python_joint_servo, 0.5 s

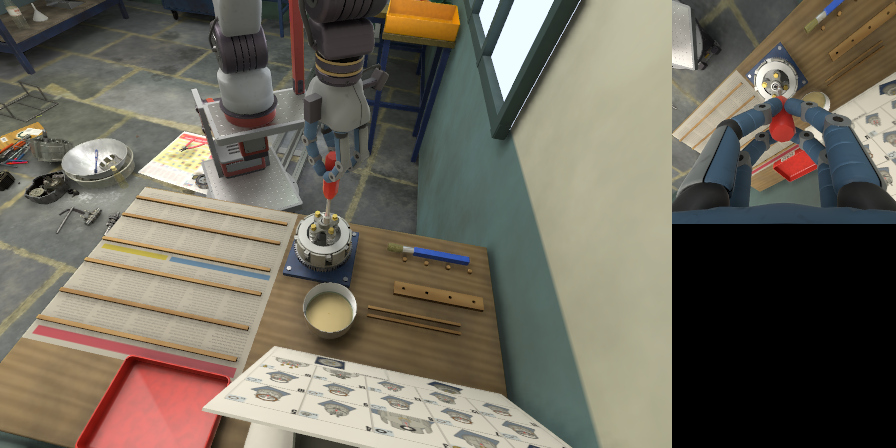R joints -1 24 86 0 70 -16, 863 11 283, 0 1 -100, 96 29 0, 1, tips 19 -9 147, 18 9 147, -18 8 146, -18 -8 146. Torso joints 391. Camera 1223 -175 626, -56 31 -77, 43 90 5
arm.servo_j([-0.017, 0.411, 1.506, 0.007, 1.223, -0.279])
arm.gripper.move(0.001)
arm.move_thumb(0.019, -0.009, 0.147)
arm.move_index(0.018, 0.009, 0.147)
arm.move_middle(-0.018, 0.008, 0.146)
arm.move_ring(-0.018, -0.008, 0.146)
torso.move(0.391)

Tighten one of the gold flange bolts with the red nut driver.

arm.servo_j([-0.018, 0.409, 1.507, 0.002, 1.222, -1.458])
arm.gripper.move(0.000)
arm.move_thumb(0.018, -0.008, 0.147)
arm.move_index(0.018, 0.008, 0.146)
arm.move_ring(-0.018, -0.007, 0.146)
